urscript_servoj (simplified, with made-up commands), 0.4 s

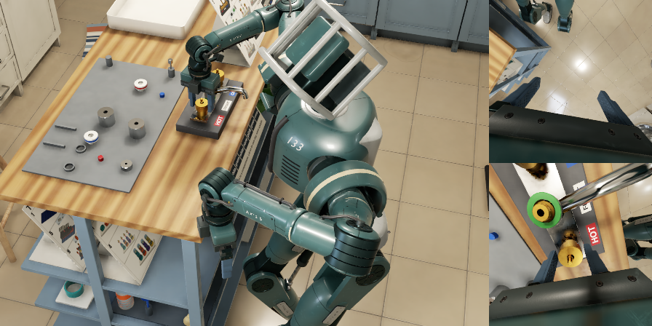R joints 86 112 -93 129 -93 83 147, 243 -458 81, 0 0 -100, -76 64 0, 51. L joints -26 128 45 123 125 -83 53, 343 237 257, 0 0 -100, 0 100 0, 110. Torso joints 404. Base. Camera 529 1164 1485, -18 -68 -71, -97 25 0
right: servoj([1.4989, 1.9574, -1.6299, 2.2431, -1.6263, 1.4532, 2.5595])
right: rq_move(138)
left: servoj([-0.4563, 2.2258, 0.7930, 2.1423, 2.1790, -1.4404, 0.9304])
left: rq_move(0)
set_torso([0.404])
set_base([0.000, 0.000, 0.0000])

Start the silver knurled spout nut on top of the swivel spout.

right: servoj([1.5787, 1.9521, -1.5572, 2.2441, -1.5575, 1.5862, 2.5380])
left: servoj([-0.4583, 2.2268, 0.7925, 2.1421, 2.1780, -1.4387, 0.9305])
set_base([0.000, 0.000, 0.0004])
